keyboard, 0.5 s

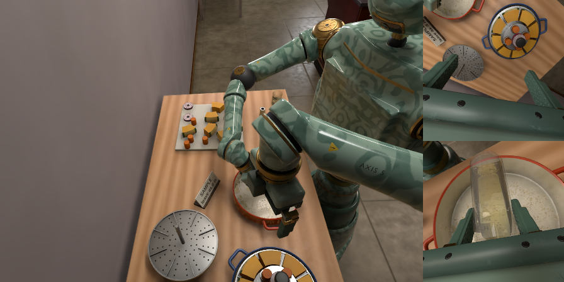R 153 795 492, 64 74 -18, -26 -1 -97, 57. L 82 474 247, 0 100 0, 30 0 -96, 110. Base. Camera 867, -5 75 67, 100 7 0

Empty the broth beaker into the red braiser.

R> a5 f6 w1 k4 l13 x10
